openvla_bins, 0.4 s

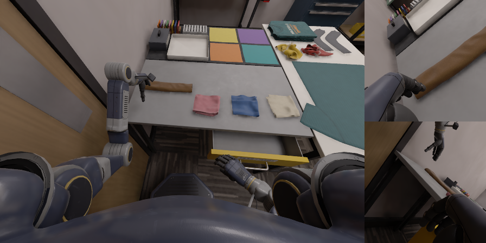R 181 219 607, -33 12 94, -57 -82 -10, 31, tips 15 24 124, 21 70 125, 4 70 125, -12 71 122, -27 73 109. L -194 -163 669, 0 50 87, -9 86 -50, 96, tips 15 12 123, 21 -102 125, 4 -106 125, -12 -107 122, -28 -101 104. Base. Head 0 60. Camera 1371, 0 -50 -87

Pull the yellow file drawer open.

138 107 111 110 129 85 84 128 128 128 128 128 128 128 128 128 128 128 128 128 128 128 128 128 128 128 128 128 255 128 128 128 128 128 128 128 128 128 128 128 128 128 128 128 128 128 128 128 128
